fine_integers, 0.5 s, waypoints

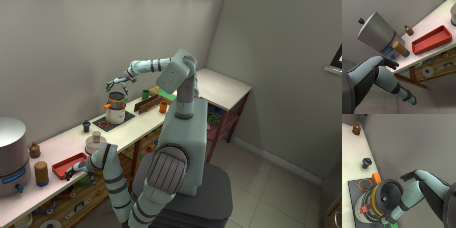R 462 -487 199, 1 4 -100, 99 12 1, 81, tips 13 -19 99, 17 96 101, 3 98 100. L 379 140 125, 0 0 -100, -100 0 0, 81, tips 13 10 103, 18 -89 104, 3 -89 105. Base. Camera 75 776 883, 3 -86 -50, -97 -14 19
46151,-48736,19921,-20703,-23344,-586,8060,1250,-1903,9856,1742,9569,10132,300,9836,10014,37901,14045,12488,-22204,22194,60,8060,1275,1031,10332,1781,-8901,10427,342,-8949,10526,0,0,0

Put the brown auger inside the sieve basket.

46158,-48834,20687,-21219,-23097,-53,8060,1267,-1973,9846,1774,9909,9857,306,9839,10015,37916,14044,12479,-22207,22198,63,8060,1275,1031,10332,1781,-8901,10427,342,-8949,10526,-2,-11,0
